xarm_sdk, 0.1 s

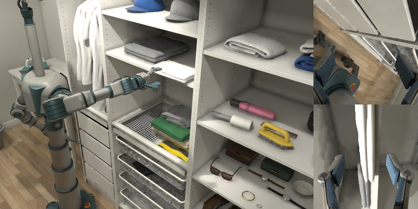R 415 -504 1526, 98 15 -9, -9 -1 -100, 69. L 210 298 680, 63 -27 -73, 56 -50 66, 96. Base. Camera -422 -1554 2133, 54 68 -50, 79 -62 0
right.set_servo_cartesian([415.3, -503.9, 1526.4, -95.4, 0.5, -81.4])
right.set_gripper_position(607)
left.set_servo_cartesian([210.2, 297.5, 680.3, 137.9, -9.5, 56.6])
left.set_gripper_position(850)
base.move(0.0, 0.0, 0.0)

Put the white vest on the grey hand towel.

right.set_servo_cartesian([441.2, -498.7, 1523.0, -93.6, 0.5, -81.4])
left.set_servo_cartesian([210.1, 297.4, 680.3, 137.8, -9.5, 56.6])
base.move(-0.1, -0.1, 0.0)
